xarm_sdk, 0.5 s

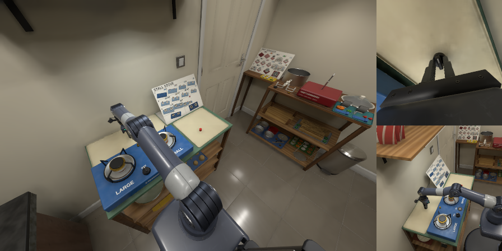R 741 35 32, 0 0 -100, 93 -36 0, 22. Base. Camera 4 101 729, 54 -46 -71, -64 -76 0
arm.set_servo_cartesian([741.3, 35.3, 32.0, 180.0, -0.2, 69.1])
arm.set_gripper_position(169)
base.move(0.0, 0.0, 0.0)

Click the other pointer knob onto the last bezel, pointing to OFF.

arm.set_servo_cartesian([741.9, 35.0, 32.1, 179.9, -0.2, 69.1])
arm.set_gripper_position(0)
base.move(0.0, -0.2, 0.0)
